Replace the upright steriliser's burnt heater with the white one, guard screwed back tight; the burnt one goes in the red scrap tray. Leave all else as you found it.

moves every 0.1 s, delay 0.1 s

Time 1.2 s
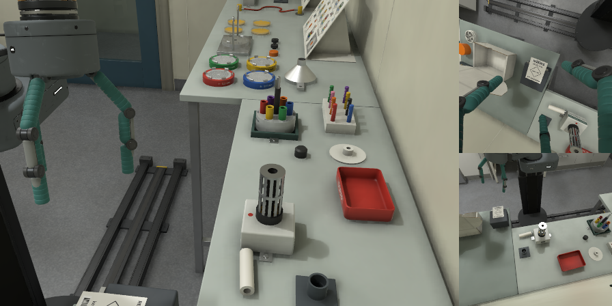C533 R450585365504596471420521556128e395491401

hold
B500495500
B500482500
B500468500
B500463500
B500470500
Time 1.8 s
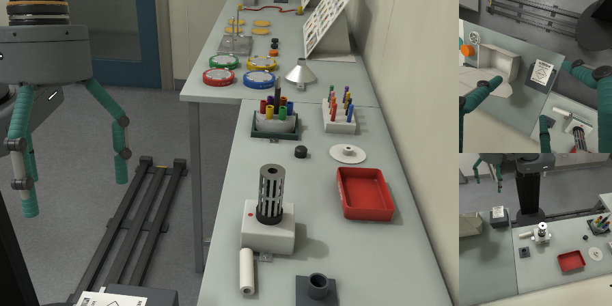C533 R449585356504595471420521556128e394491395

B500485500
hold
hold
hold
hold
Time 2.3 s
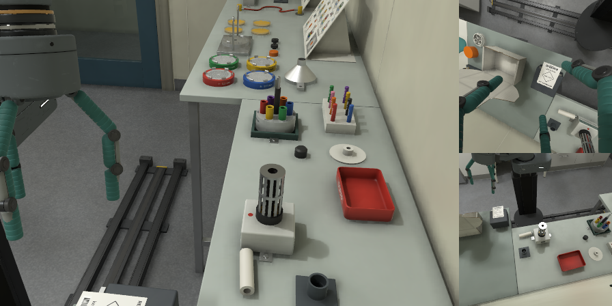C533 R448585351504596471420521556128e393491386

hold
hold
hold
hold
hold
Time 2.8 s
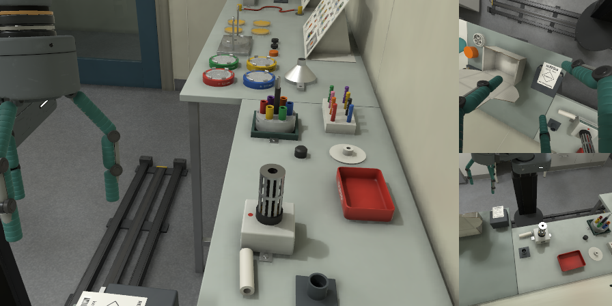C533 R448585350504596471420521556128e393491387

R507502506501511497497
R514504513503524493492
R521506519504534491500
R525507522504540489494
R527508523504543489500
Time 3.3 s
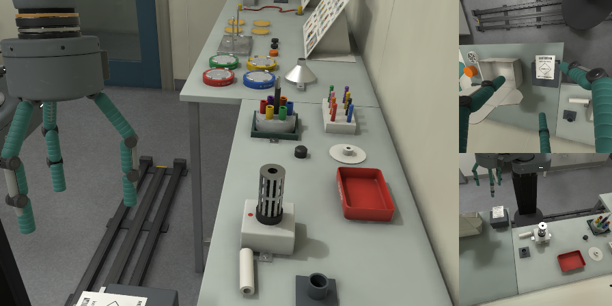C533 R455587356503596474451524584119e399491387

R527508524505544489494
R527507524505544489500
R527507523505544490494
R526508524504544490500
R526508524504544491494
